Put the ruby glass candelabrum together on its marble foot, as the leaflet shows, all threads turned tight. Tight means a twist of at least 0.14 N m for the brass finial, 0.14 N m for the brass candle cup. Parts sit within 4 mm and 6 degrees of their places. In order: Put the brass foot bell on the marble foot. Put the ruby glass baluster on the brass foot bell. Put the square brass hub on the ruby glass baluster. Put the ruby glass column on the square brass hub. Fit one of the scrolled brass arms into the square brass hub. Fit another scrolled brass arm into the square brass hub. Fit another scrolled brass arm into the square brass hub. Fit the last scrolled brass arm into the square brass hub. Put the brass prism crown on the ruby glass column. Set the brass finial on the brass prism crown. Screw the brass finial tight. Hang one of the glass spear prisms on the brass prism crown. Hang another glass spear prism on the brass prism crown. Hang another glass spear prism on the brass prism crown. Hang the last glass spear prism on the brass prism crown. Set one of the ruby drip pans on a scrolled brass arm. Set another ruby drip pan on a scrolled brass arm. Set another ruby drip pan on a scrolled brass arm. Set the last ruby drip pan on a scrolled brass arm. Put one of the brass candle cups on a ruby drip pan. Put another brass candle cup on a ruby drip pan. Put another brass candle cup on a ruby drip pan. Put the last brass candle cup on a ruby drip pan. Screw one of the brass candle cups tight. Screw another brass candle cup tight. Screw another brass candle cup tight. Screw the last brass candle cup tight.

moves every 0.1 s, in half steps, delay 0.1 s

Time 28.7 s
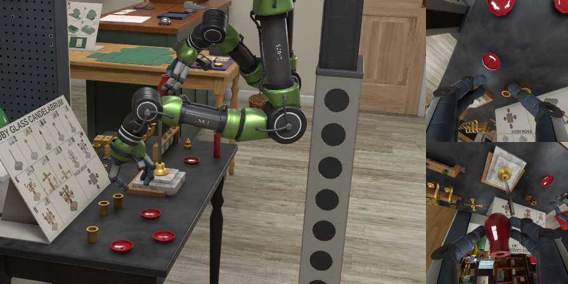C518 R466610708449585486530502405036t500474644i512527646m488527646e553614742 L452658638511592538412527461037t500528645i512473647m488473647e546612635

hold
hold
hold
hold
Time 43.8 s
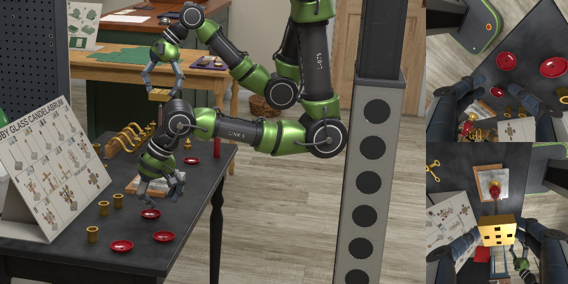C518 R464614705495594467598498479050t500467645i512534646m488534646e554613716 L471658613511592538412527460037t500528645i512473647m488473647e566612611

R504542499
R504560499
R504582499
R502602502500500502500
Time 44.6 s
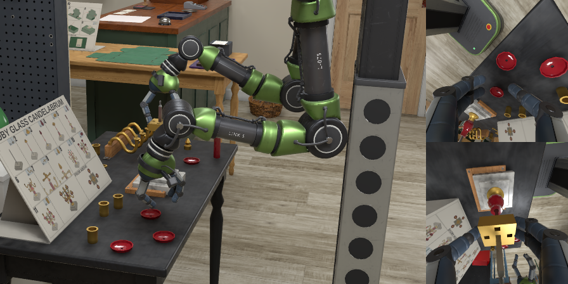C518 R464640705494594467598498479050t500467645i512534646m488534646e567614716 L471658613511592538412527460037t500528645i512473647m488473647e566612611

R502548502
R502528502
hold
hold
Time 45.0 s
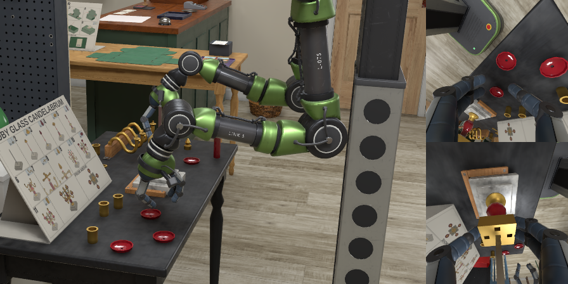C518 R464648705494594467598499479050t500467645i512534646m488534646e569614716 L471658613511592538412527460037t500528645i512473647m488473647e566612611

hold
Rt500518496i500484497m500484497
Rt500506499i500494499m500494499
R502496502t500499500i500501500m500501500
R503494503t500498500i500502500m500502500
R506484517t500497500i500503500m500503500
R509474533t500497500i500504500m500504500
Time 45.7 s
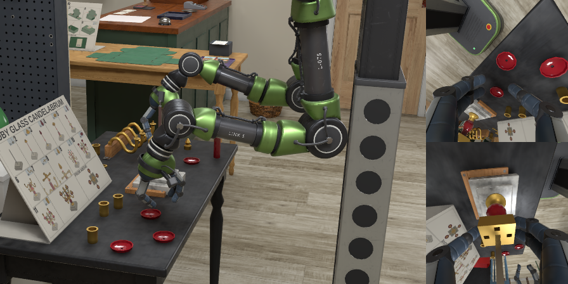C518 R464648705494594467598499479055t500464645i512536646m488536647e569614716 L471658613511592538412527460037t500528645i512473647m488473647e566612611

R513462548t500491500i500507500m500507500
R517458558500506500500t500493500
R526460568502528498500i500504500m500504500
R538470578501554496500
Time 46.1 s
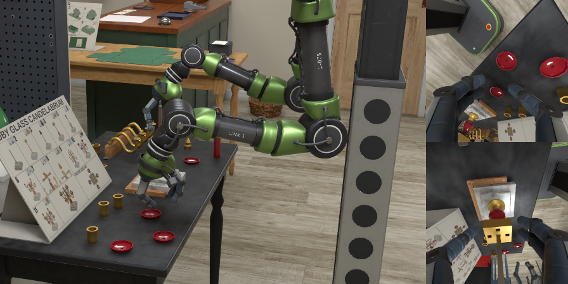C518 R467642714492594467597499475068t500457645i512542646m488542647e570614716 L471658613511592538412527460037t500528645i512473647m488473647e566612611

R552484585503576493500t500499501
R561494589503586493500
R568504591505590493500
R572510593505590493500
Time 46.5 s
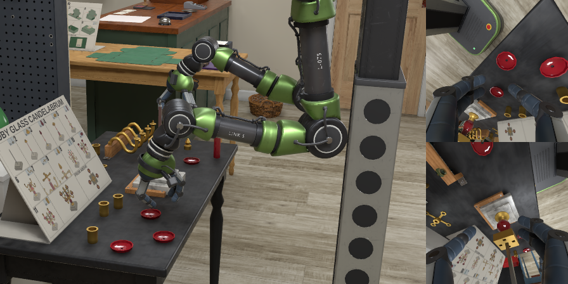C518 R475640729482595473576496435070t500456646i512543646m488543647e578614714 L471658613511592538412527460037t500528645i512473647m488473647e566612611

R572516593505590495500
R574518592505590495500
R576522592505592495500
R578524591505592497500
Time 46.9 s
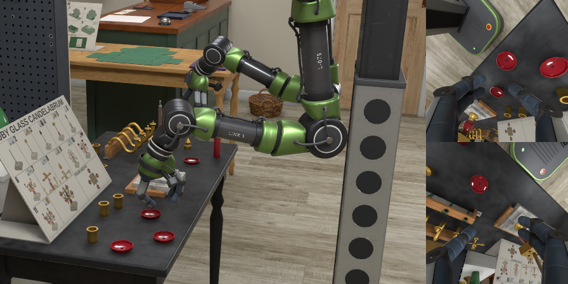C518 R487643744475596486534495406070t500456646i512543646m488543647e586613711 L471658613511592538412527460037t500528645i512473647m488473647e566612611

R577526589505592497500
R575530586506592499500
R572532582508592498500
R568538577508590498500
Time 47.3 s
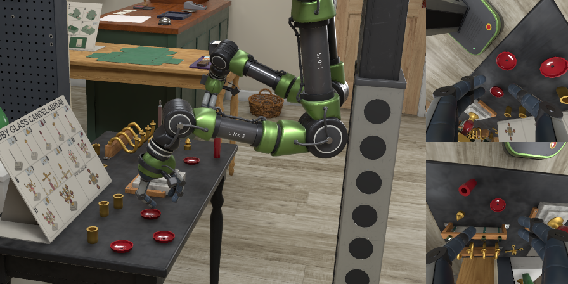C518 R499647759472596502483497402070t500456646i512543646m488543647e589612708 L471658613511592538412527460037t500528645i512473647m488473647e566612611

R562546568506590501500
R554554558504586501500
R540558540504566501500
R524554525502542500500
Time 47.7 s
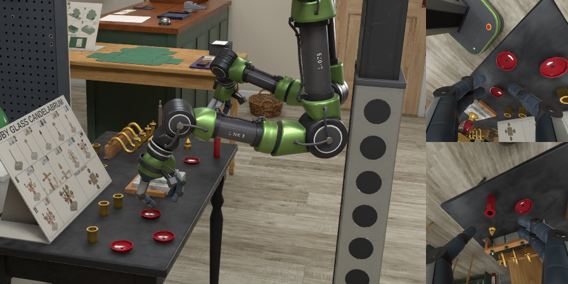C518 R508656770477596517439499421070t500456646i512543646m488543647e587612707 L471658613511592538412527460037t500528645i512473647m488473647e566612611

R510538510502520500500
hold
hold
hold
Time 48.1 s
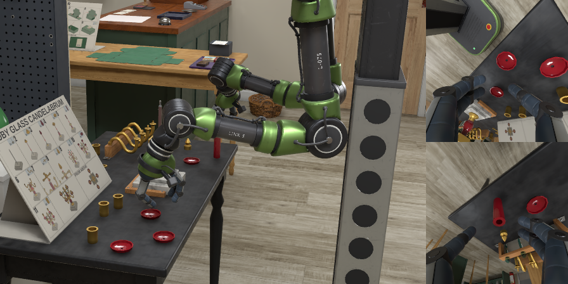C518 R509660771478596520432500427070t500456646i512543646m488543647e586612707 L471658613511592538412527460037t500528645i512473647m488473647e566612611

R502500500
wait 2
R500514498t500504500i500496500m500496500
R497530497t500512500i500488500m500488500
R497544497i500488500
R500546498t500512500i500488500m500488500
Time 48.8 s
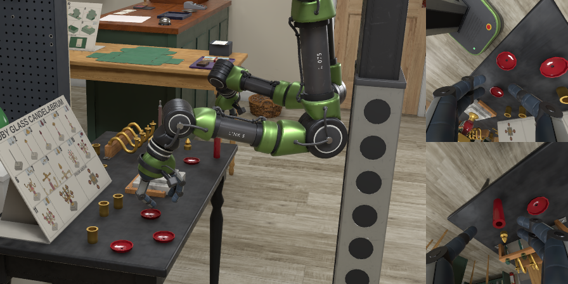C518 R509663771479596520432500427057t500462646i512537646m488537647e586612708 L471658613511592538412527460037t500528645i512473647m488473647e566612611

R502542498t500511500i500489500m500489500
R502536500t500507498i500496499m500495499
R502524500t500503500i500498500m500497500
Rt500505499i500497500m500497500
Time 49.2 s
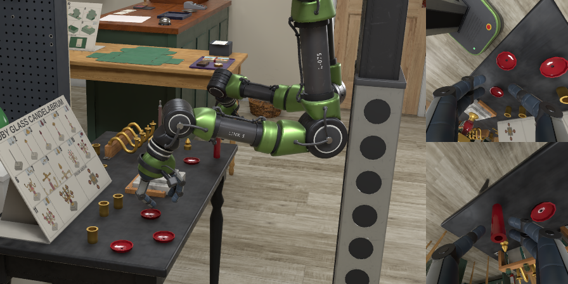C518 R509670771479596520432500426035t500474645i512526646m488526646e586612708 L471658613511592538412527460037t500528645i512473647m488473647e566612611

Rt500513496i500490498m500490497
Rt500501500i500499500m500499500
Rt500508498i500494499m500493499
Rt500494502i500502501m500503501
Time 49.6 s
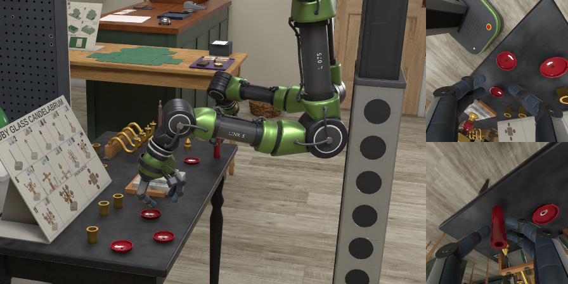C518 R509671771478596520432500426024t500480644i512522645m488521645e586612708 L471658613511592538412527460037t500528645i512473647m488473647e566612611

Rt500505502i500494501m500494501
Rt500501502i500497501m500497501
Rt500504499i500498499m500497499
Rt500503500i500498500m500498500
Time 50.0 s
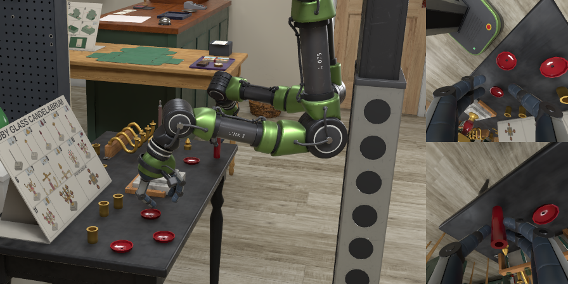C518 R509671771478596520432500426018t500483645i512518646m488517646e586612708 L471658613511592538412527460037t500528645i512473647m488473647e566612611

Rt500505500i500496500m500496500
Rt500499501i500497501m500497501
Ri500501500m500496500
Rt500507497i500495498m500496498
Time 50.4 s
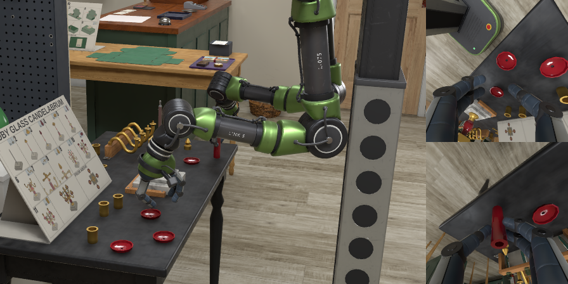C518 R509671771478596520432500426017t500482646i512518647m488515647e586612708 L471658613511592538412527460037t500528645i512473647m488473647e566612611

Rt500516493i500491496m500492496
Rt500519492i500488496m500490496
R500488498t500513495i500490497m500492497
R500466498500498500500t500511496i500489496
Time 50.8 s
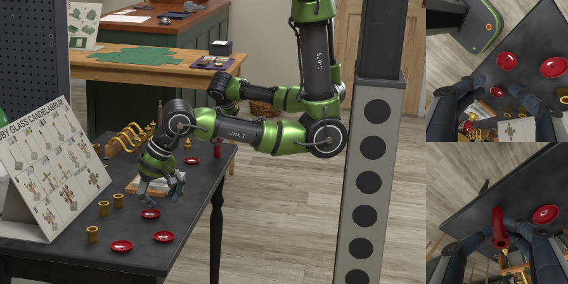C518 R509671771479596520432500427012t500487644i512518647m488514646e586612708 L471658613511592538412527460037t500528645i512473647m488473647e566612611

R493440489500488500500i500487495
R484414475502472498500
R472400457502458498500t500511495m500492497
R460392441502448498500t500513494i500485494m500491496
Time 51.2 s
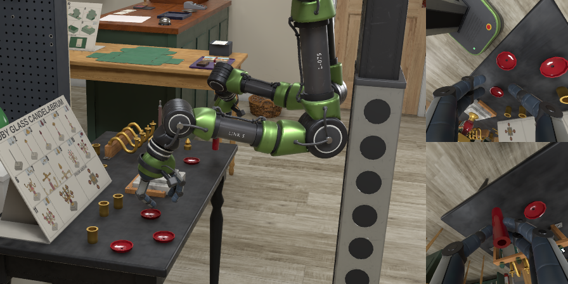C518 R507659767477596518442501419012t500487644i512518647m488514646e588612708 L471658613511592538412527460037t500528645i512473647m488473647e566612611

R452394431500444498500t500515493i500484494m500489496
R448398422498444498500i500483493
R445400418498444498500t500515493
R442404417498444498500
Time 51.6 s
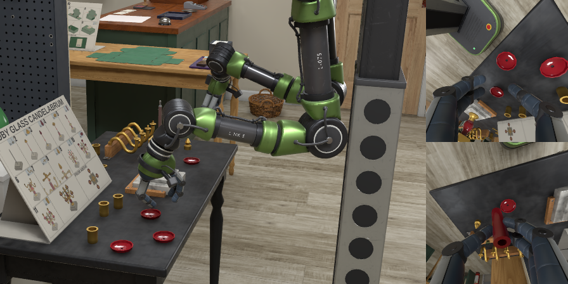C518 R498642755474596510470501405011t500487644i512518646m488513645e587612711 L471658613511592538412527460037t500528645i512473647m488473647e566612611

R442404415498444498500
R442406413498444498500
R442406413498444500500
R441408411498444500500
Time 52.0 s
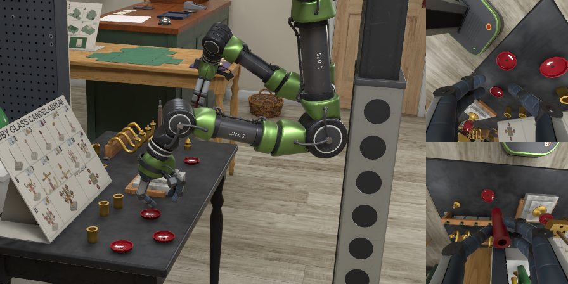C518 R488627741474596501501501400011t500488644i512518646m488513645e579614715 L471658613511592538412527460037t500528645i512473647m488473647e566612611

R441410411498444500500
R441410409498442500500
R438412407498442502500
R438416405498442502500
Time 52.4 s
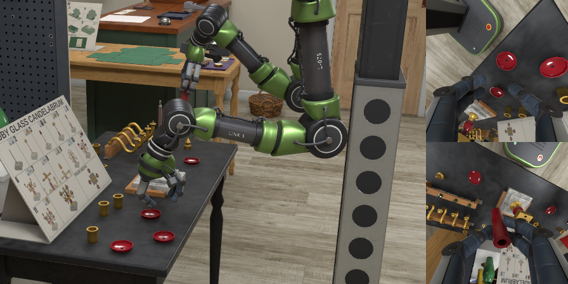C518 R478612725475596492533501406011t500488644i512518646m488513645e564614715 L471658613511592538412527460037t500528645i512473647m488473647e566612611

R439426403497442503500
R441440402497444503500
R447458411497450503500
R457474428497462503500
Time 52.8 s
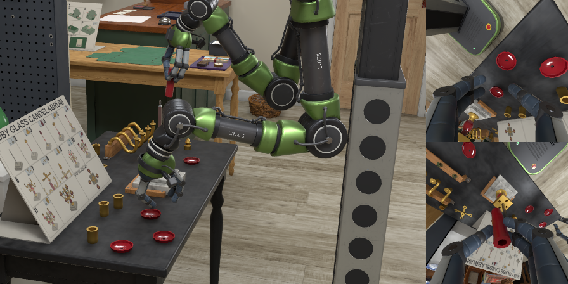C518 R468602709478596483561500421011t500488644i512518646m488513645e549612713 L471658613511592538412527460037t500528645i512473647m488473647e566612611

R473488451497474503500
R486494474
hold
Rt500514494i500482493
